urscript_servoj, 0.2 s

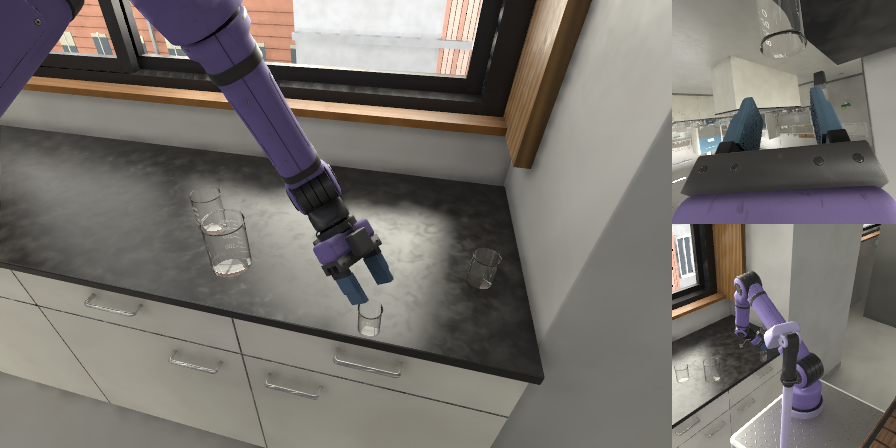R joints 7 51 -14 107 -47 47 -36, 721 -363 125, -36 -61 -71, 86 -51 -1, 54. Camera 298 -413 578, 77 20 -61, 25 -97 0
servoj([0.1185, 0.8820, -0.2499, 1.8651, -0.8258, 0.8184, -0.6364])
rq_move(109)

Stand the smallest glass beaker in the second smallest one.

servoj([0.1185, 0.9070, -0.2537, 1.8550, -0.8325, 0.7999, -0.6193])
